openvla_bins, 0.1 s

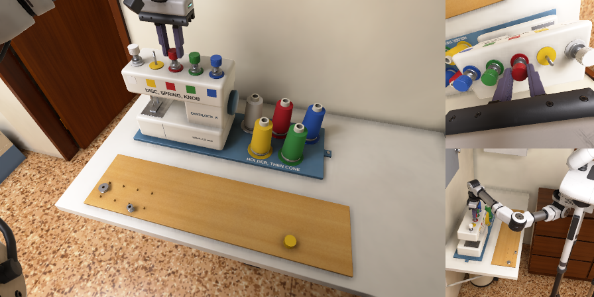R -119 -234 605, 1 65 76, -96 -21 19, 25. Base. Camera 588, -1 -65 -76

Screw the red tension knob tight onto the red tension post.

128 128 128 129 128 128 81 128 128 128
